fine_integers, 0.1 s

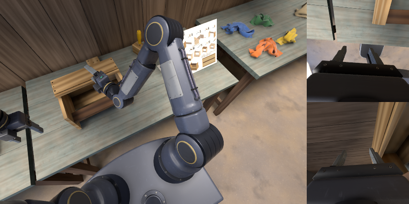R 576 25 288, 93 38 -1, -1 0 -100, 71. L 394 319 280, -1 0 -100, 0 -100 0, 70. Base. Head -27 61. Camera 33 -31 826, 43 -22 -87, -46 -89 0
57569,2472,28840,-13737,9243,-9127,7149,39404,31922,28025,-31411,24,107,7020,0,0,0,-4756,10587

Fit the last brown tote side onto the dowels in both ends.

57069,2532,26873,-13749,9245,-9127,4849,39208,32187,28025,-31421,0,80,7020,-29,35,1,-4740,10582
